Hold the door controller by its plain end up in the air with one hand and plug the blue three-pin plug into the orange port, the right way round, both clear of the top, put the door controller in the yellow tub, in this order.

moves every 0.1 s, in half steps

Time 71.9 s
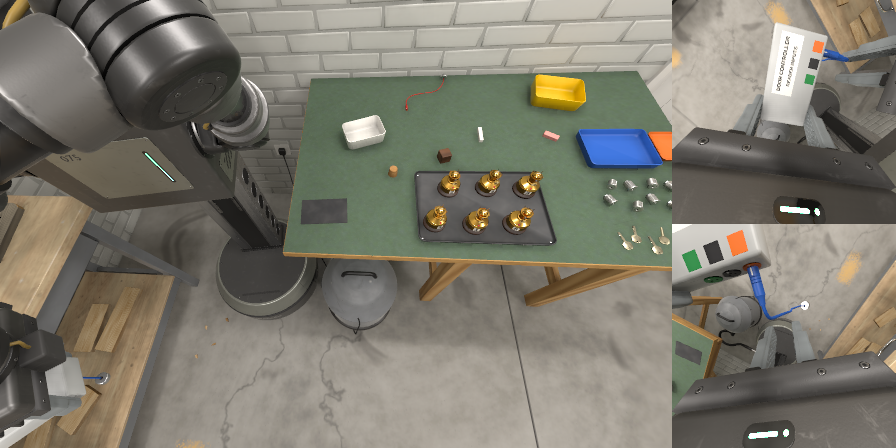C562 R375610253522596483418508444024e303540278 L403597245479597486444500583053e465527306

B500500419
B500500422
B500500424
B500500428
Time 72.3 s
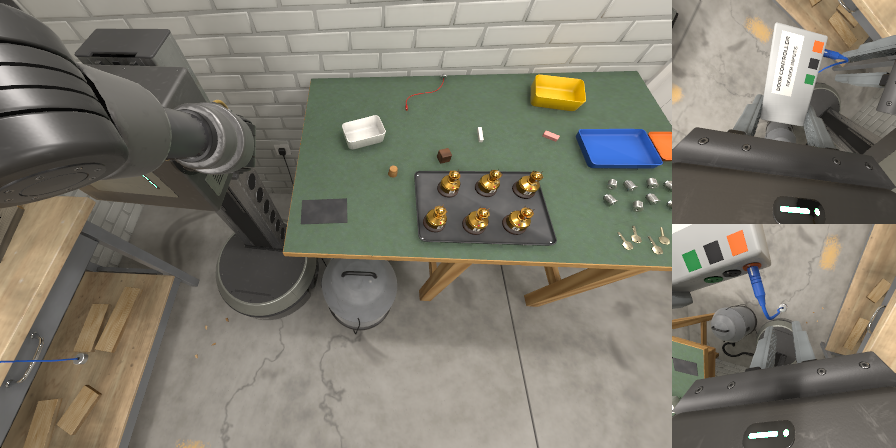C562 R347610257517596478407508464024e283540298 L372597243476597491465500594053e447527288

B500500431
B500500436
B500500439
B500500444
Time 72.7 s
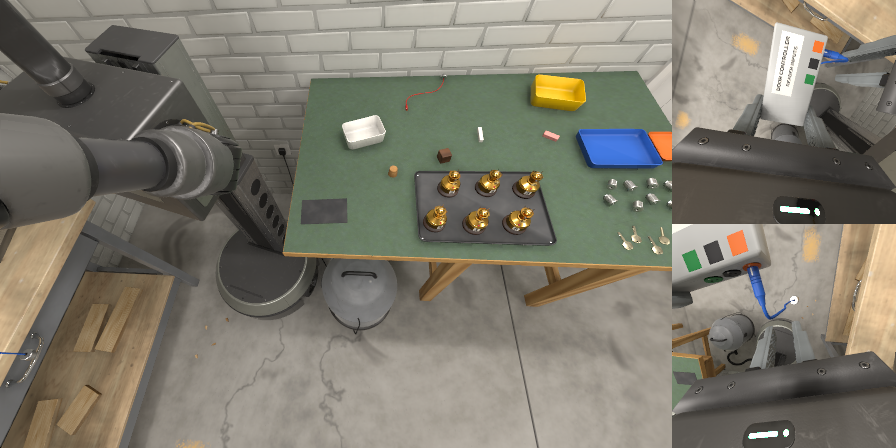C562 R326610265513596475402508482024e270540319 L347597246475597496483500599053e429527276

L502498501 B500500448
R502500501 L502498501 B500500454
B500500459
B500500464
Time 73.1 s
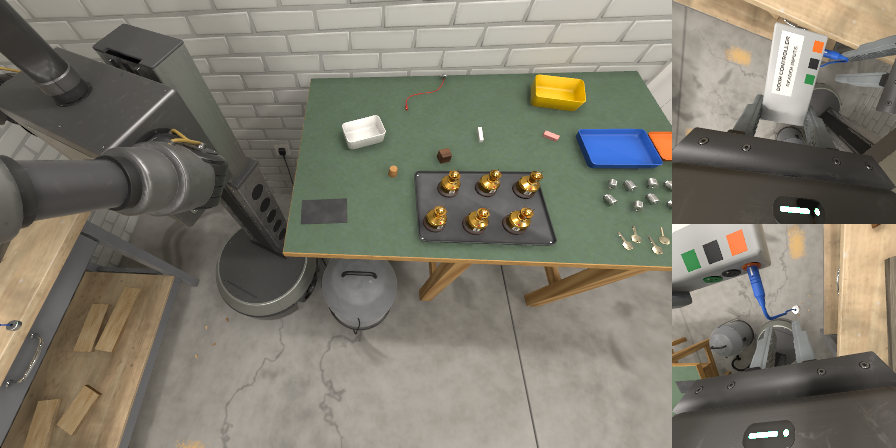C562 R312610273509596474400508496024e263540335 L331597252474597499496500600053e414527270

R502498499 B500500469
L502498501 B500500475
B500500480
B500500486
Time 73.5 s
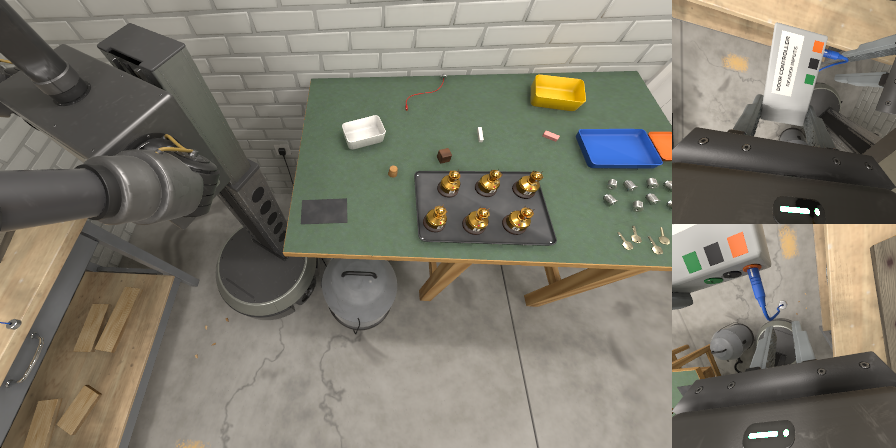C562 R305610278507596473400508503024e260540344 L322597255474597501504500600053e406527268

R502500499 L504498499 B500500492
hold
L502500499 B502500502
R502500501 B506500507
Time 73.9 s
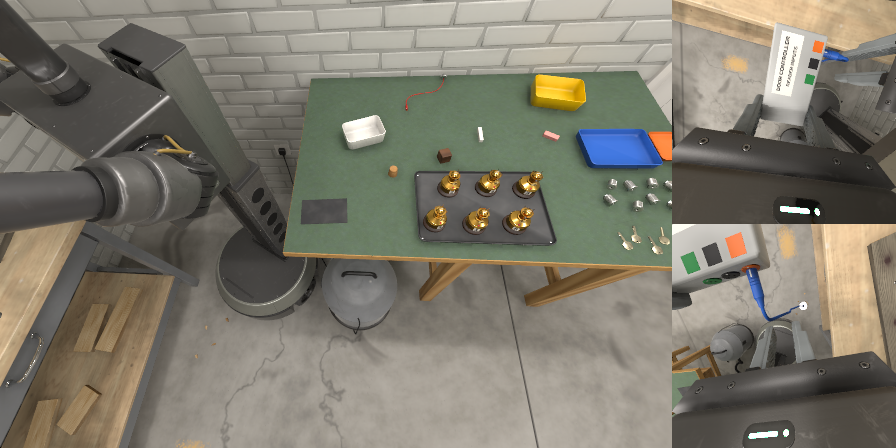C562 R304610278507596473400508503024e260540345 L322597255474597501504500600053e405527267

B510500511
B513500515
B517500519
B521500524
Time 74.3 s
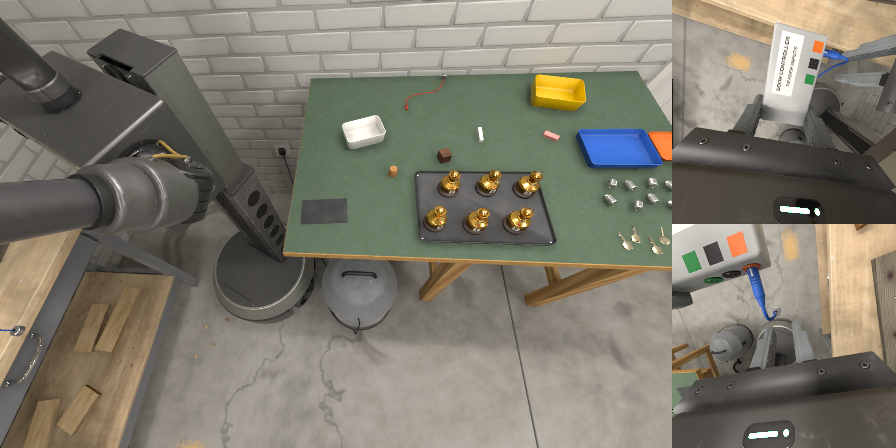C562 R305610269508596473400508499024e258540335 L324597247474597500499500600053e406527263

L502498499 B524500528
B527501532
R501500496 B531501535
B535501538
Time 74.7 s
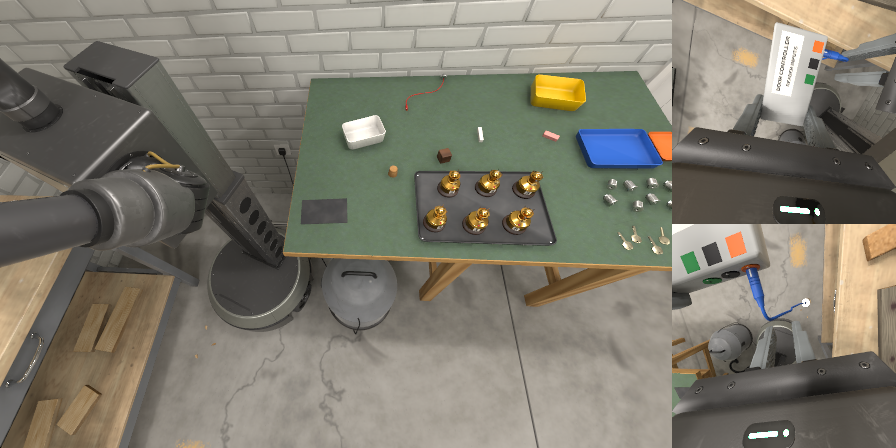C562 R310610252511596474401508489024e257540315 L331597232474597497490500599053e411527256

L501500498 B538501541
R501502498 B541502546
B544502550
B547502551
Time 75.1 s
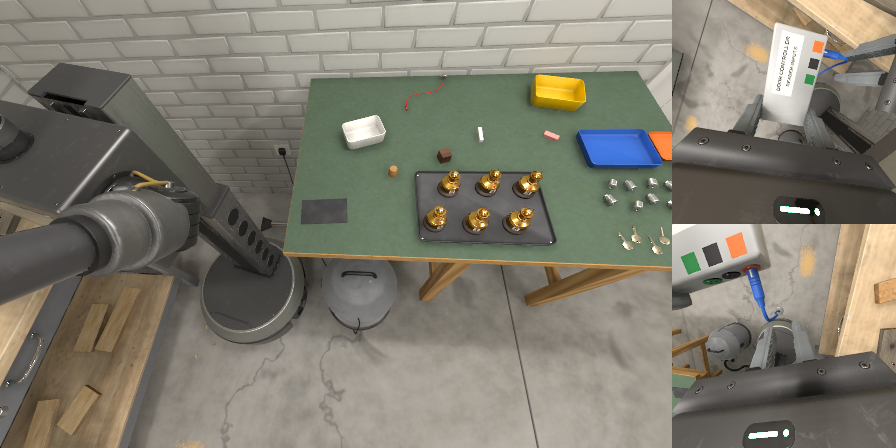C562 R319610228514596476403508476024e258540284 L342597211475597494476500597053e418527247

B550503555
L502500499 B553503559
R502500499 B556503560
B558503562
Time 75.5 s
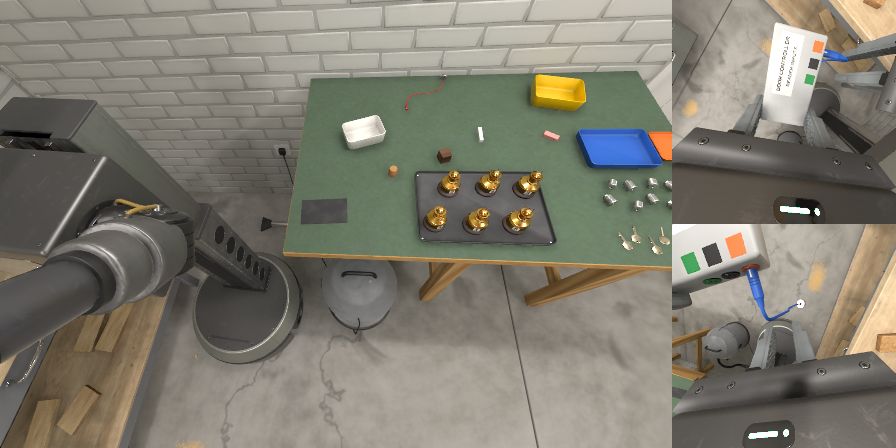C562 R335610199518596479409508459024e265540244 L361597186477597490459500591053e429527235

B560504566
B563504570
B564504571
B567505573
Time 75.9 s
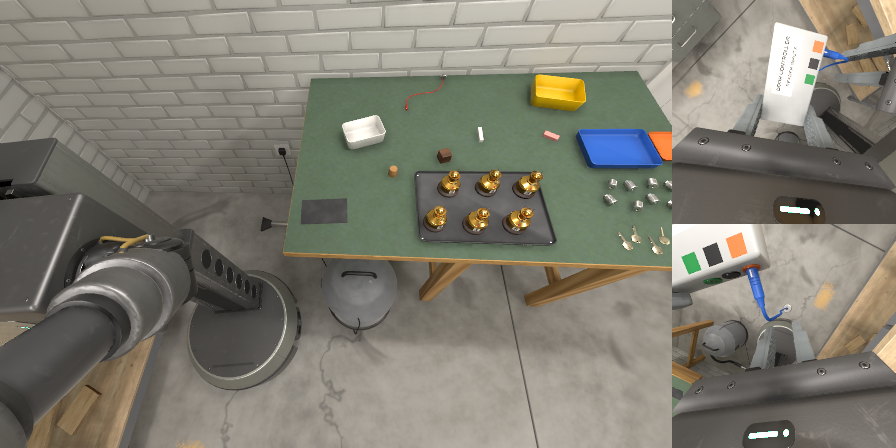C562 R361610170522596483420508441024e282540200 L389597163479597485441500581053e445527225

B568505575
B570505576
B572506578
B574506581
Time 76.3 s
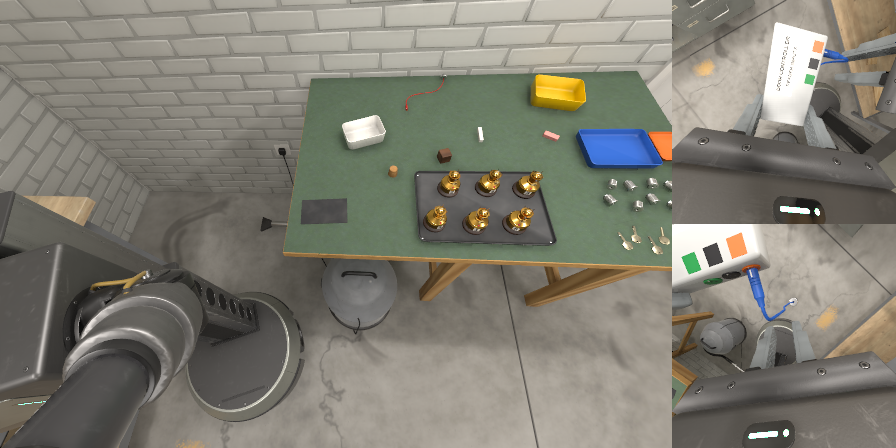C562 R396610144526596489436508423024e312540155 L425597144484597480424500565053e464527217

B573506580
L503498503 B576506582
B577506583
B577506584
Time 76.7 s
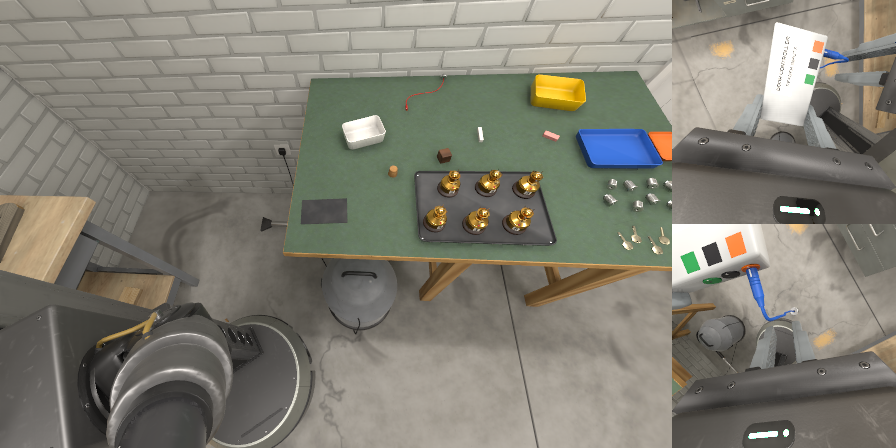C562 R439610126527596496457508410024e354540116 L467597133489597477410500544053e487527214

B576507584
B578507585
B578507583
B577507583
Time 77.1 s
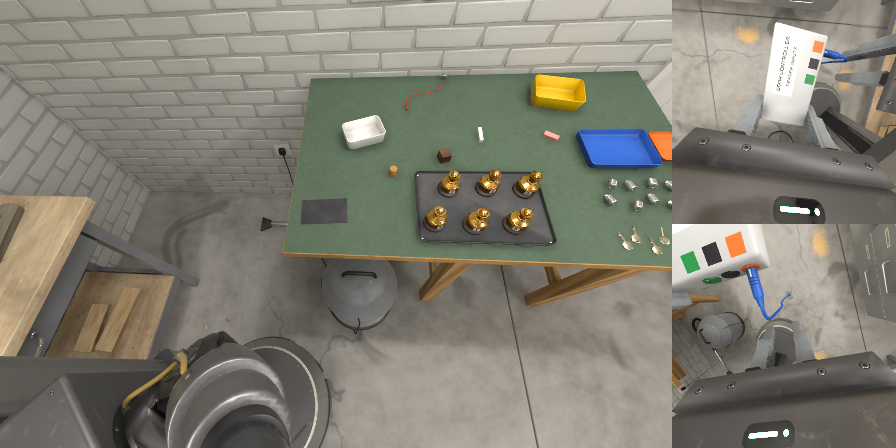C562 R486610120528596503482508402024e406540089 L511597134495597475402500519053e510527217

B577507584
B576506581
B577507583
B575507582
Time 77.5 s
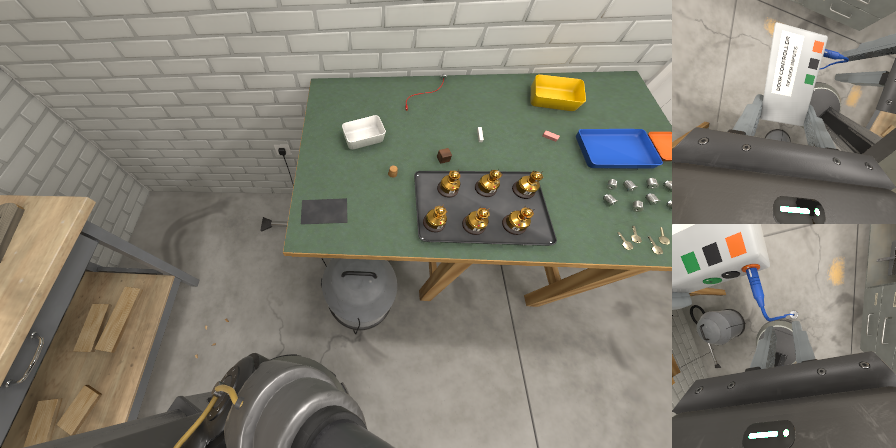C562 R533610125526596510507509401024e464540075 L554597145502597475400500493053e531527225

B575506580
B573506576
B571506576
B570506574
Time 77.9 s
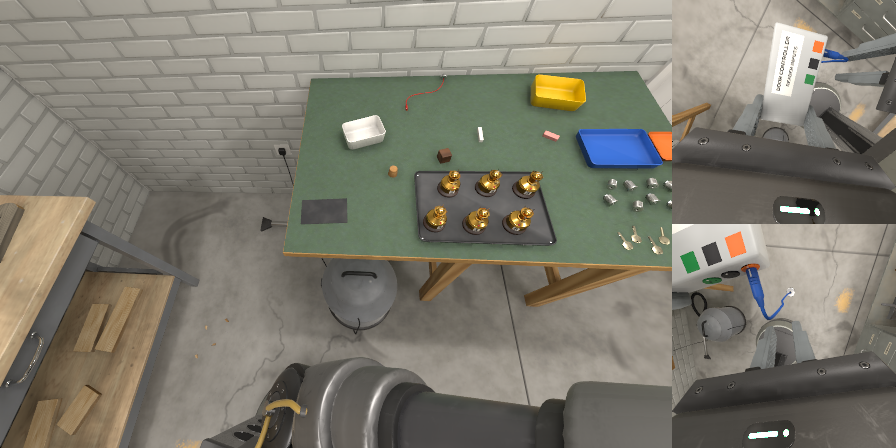C562 R575610142523596516531508405024e521540077 L591597166508597476405500470053e549527239

B569505571
B567505569
B565504568
B563504566
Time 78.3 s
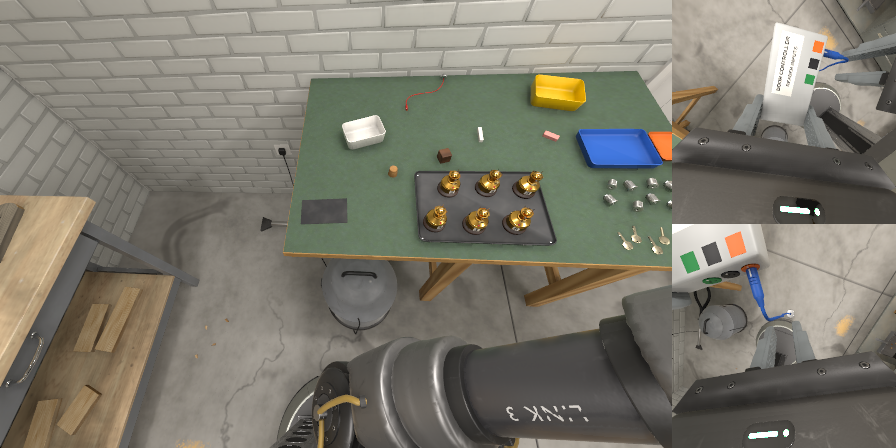C562 R609610165519596520551508414024e572540090 L619597193513597478414500449053e562527254

L498498501 B560504563
B558504561
B555503557
B554503554
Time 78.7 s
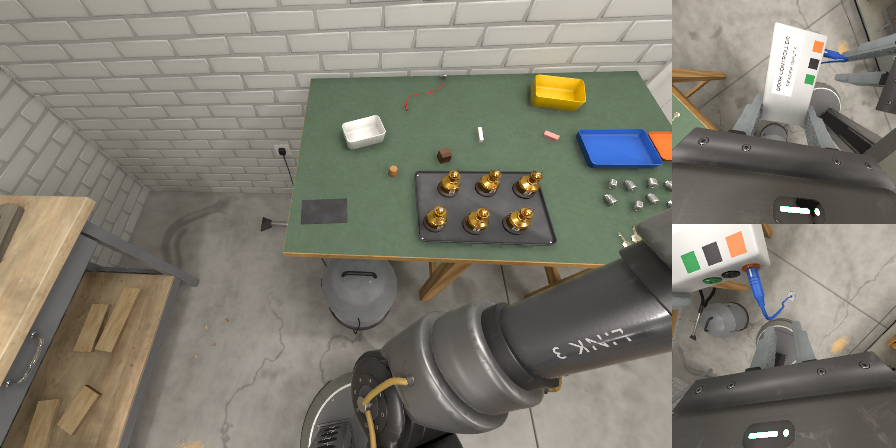C562 R634610192514596524567508426024e612540111 L638597220517597481425500434053e571527270

B551502551
B548502549
B544502547
L496496499 B542502544
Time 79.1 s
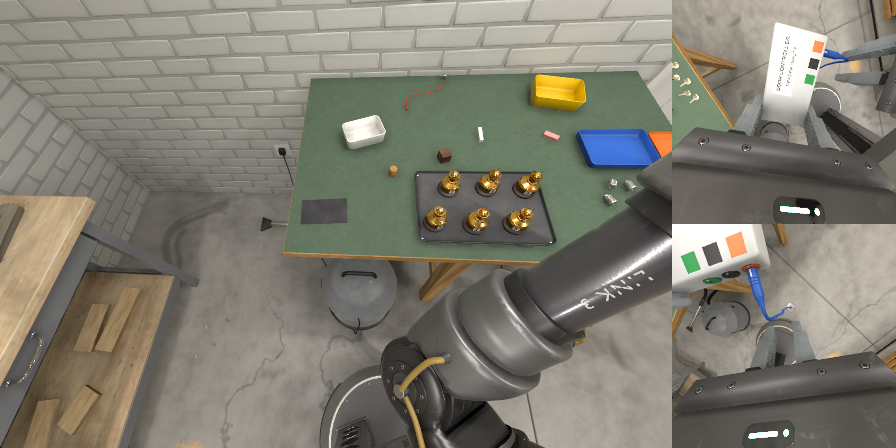C562 R650610216510596526577508437024e642540133 L650597245520597484436500423053e576527284

R496498499 B539501540
L499498498 B536501536
B532501533
B529501530
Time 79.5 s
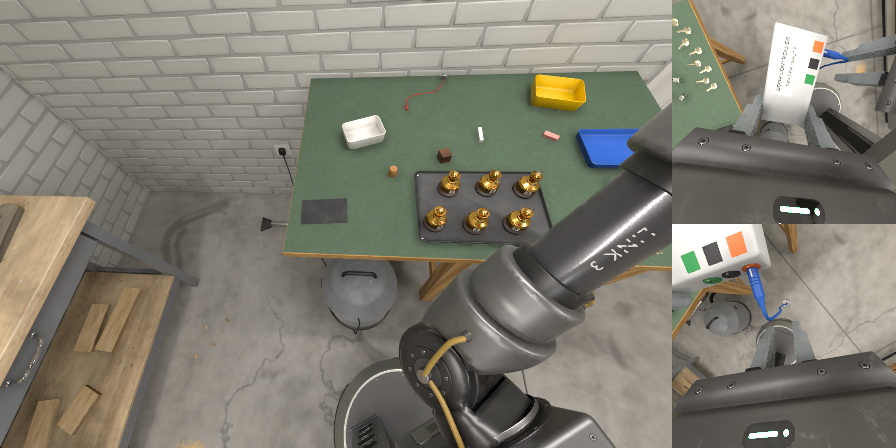C562 R659610235507596527584508446024e661540153 L656597264521597486446500416053e578527295

B525500525
B522500522
B518500519
B514500516
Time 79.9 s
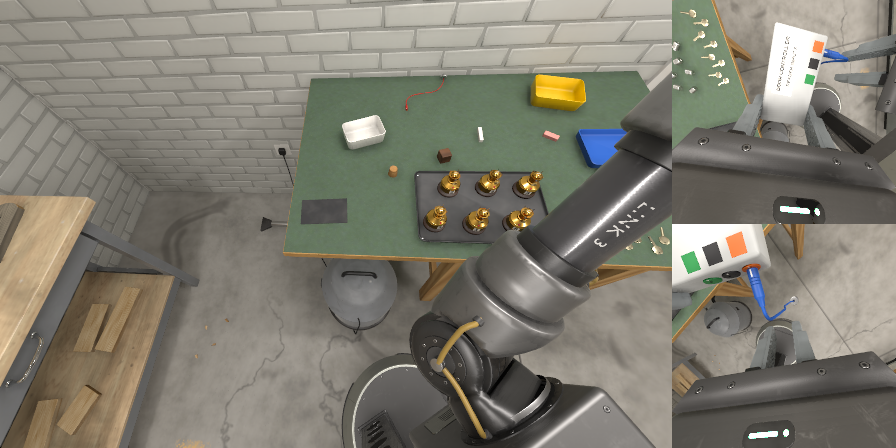C562 R664610247506596527587508452024e672540166 L659597275522597487451500413053e579527301

R499498496 L499498496 B511500513
B507500510
B504500506
B504500503
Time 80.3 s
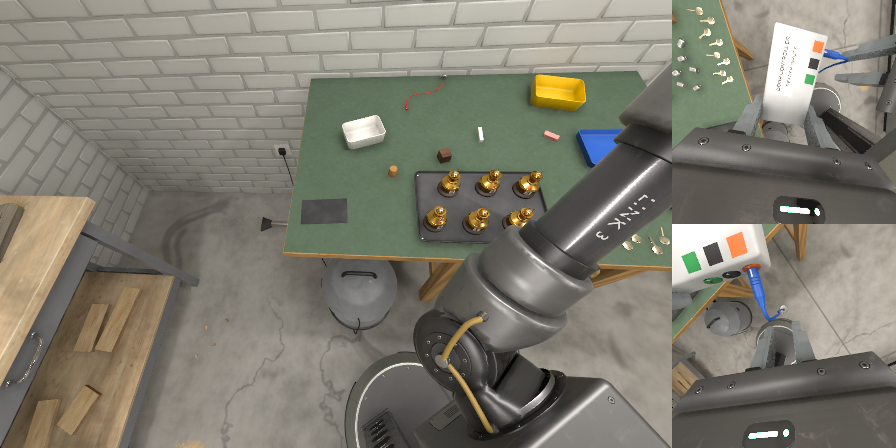C562 R665610250505596527588508453024e676540170 L660597278523597488453500412053e580527304

B509500503
B517500503
B527500503
B536500502
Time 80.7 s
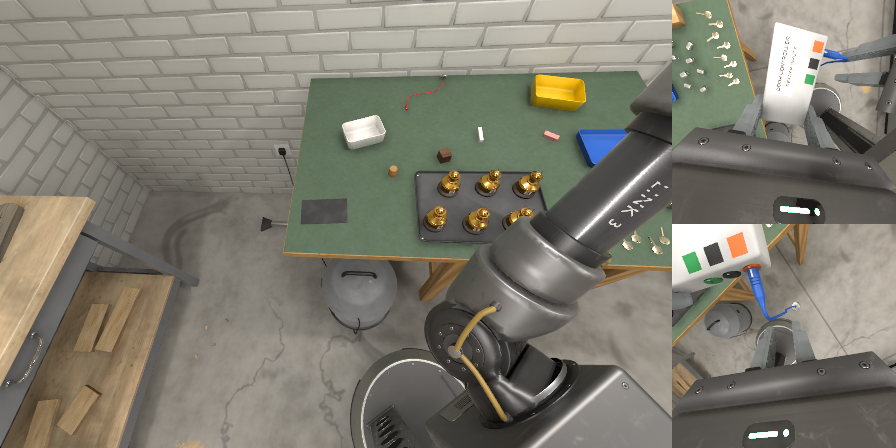C562 R671610256505596527589508455024e682540175 L665597284523597488454500411053e584527308

B544500502
B551500503
B556500505
B562500507
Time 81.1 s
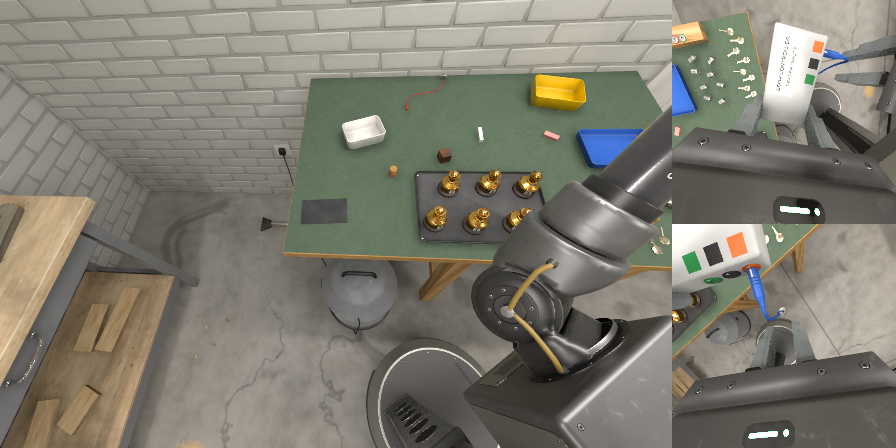C562 R689610269505596527589508456024e700540188 L683597297523597489455500411053e600527319

B567500508
B570500508
B571500509
B570500509
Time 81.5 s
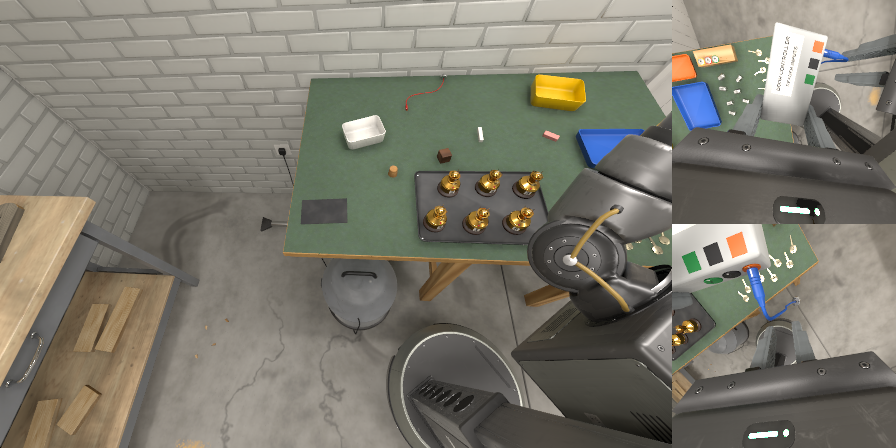C562 R714610289504596527590508458024e725540207 L706598317523597489457500410053e622527336

B570500509
B567500509
B565500509
B558500507
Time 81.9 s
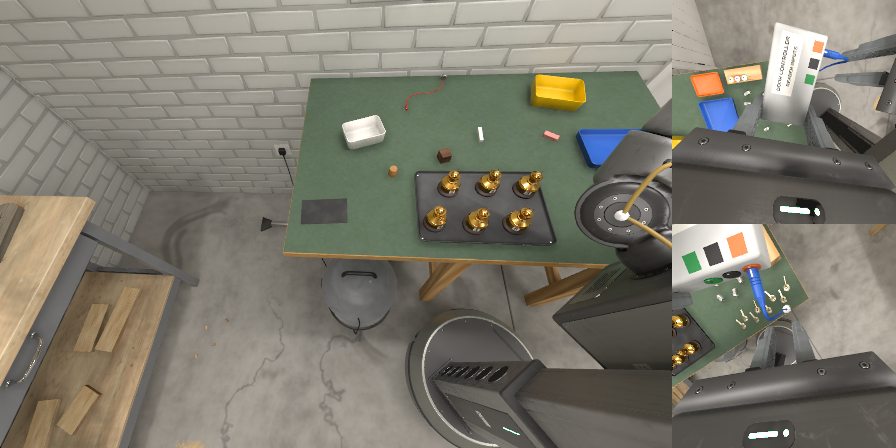C562 R735610308503596527591508460024e749540227 L727598336523597489459500409053e643527353

R498500499 L498498499 B553500507
B548500506
B539500505
B531500504
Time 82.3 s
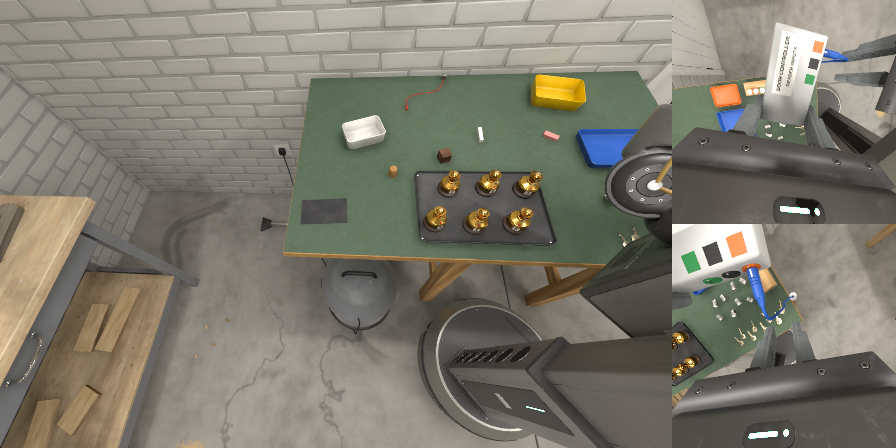C562 R750611321503596527592508461024e766540241 L741598349523597490461500408053e658527366

B523500503
B514500502
hold
hold
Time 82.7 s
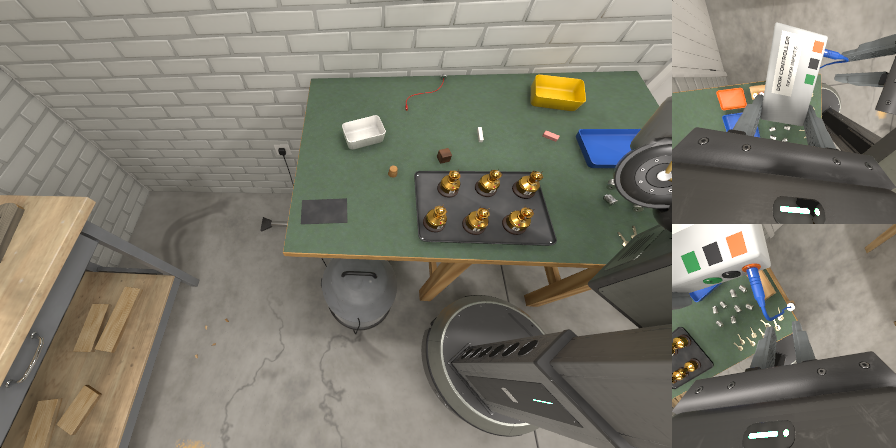C562 R753611325503596527592508462024e771540246 L745598352523597490461500408053e663527370

hold
hold
hold
hold
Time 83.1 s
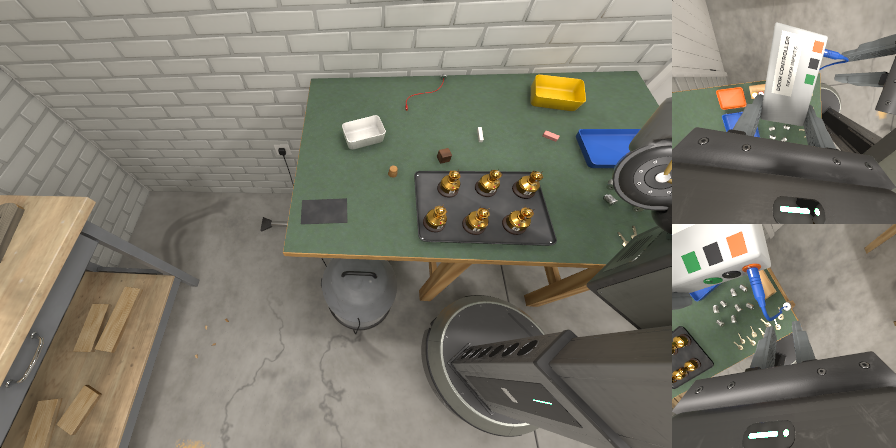C562 R753610324503596528592508462024e771540246 L744597352524597490461500408053e662527370

hold
hold
hold
hold
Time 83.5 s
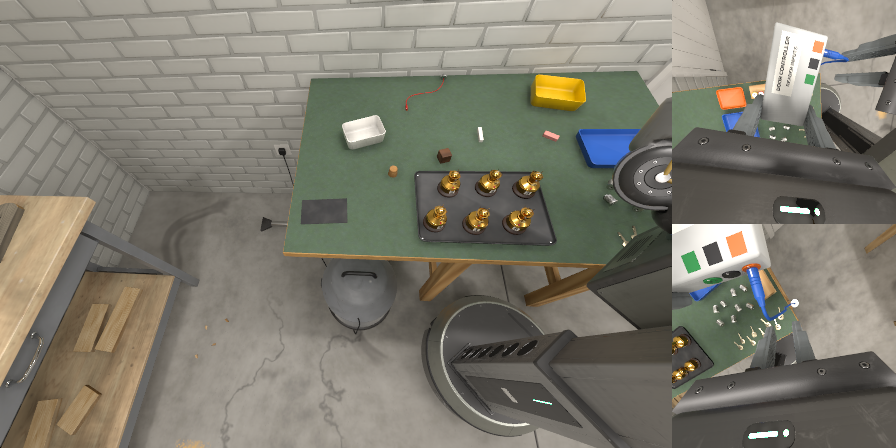C562 R753610324503596528592508462024e771540246 L744597351524597490461500408053e662527370

hold
hold
hold
hold
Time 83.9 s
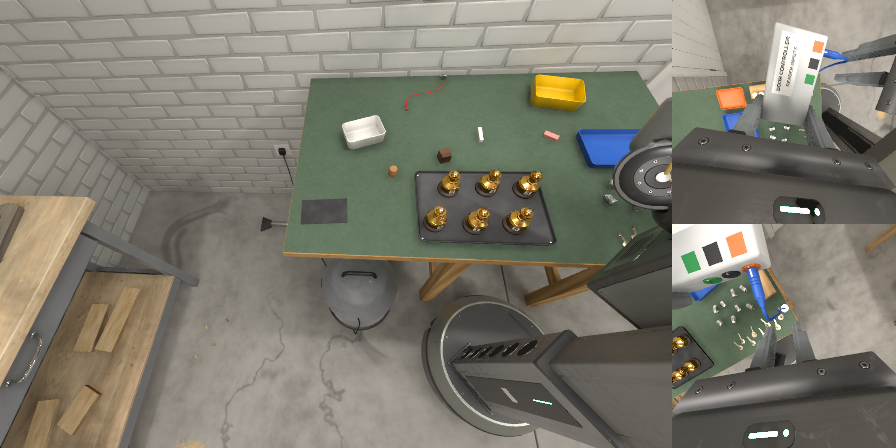C562 R753610324503596528592508462024e771540246 L744597352524597490461500408053e662527370

hold
hold
hold
hold
